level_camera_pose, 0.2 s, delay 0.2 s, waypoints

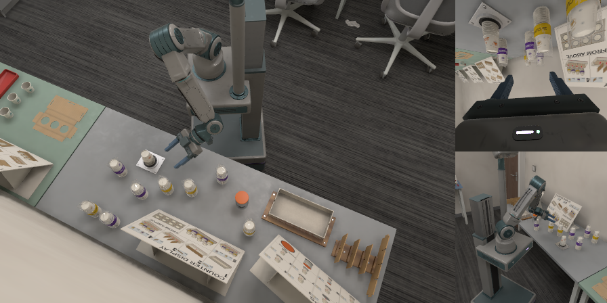R -276 1245 531, -78 44 -44, 50 2 -87, 77. Base. Camera 1443, -4 91 41, 100 4 0
R431811383422544456550502413077 B500500500

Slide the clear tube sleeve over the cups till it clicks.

R458810371439551439572502430077
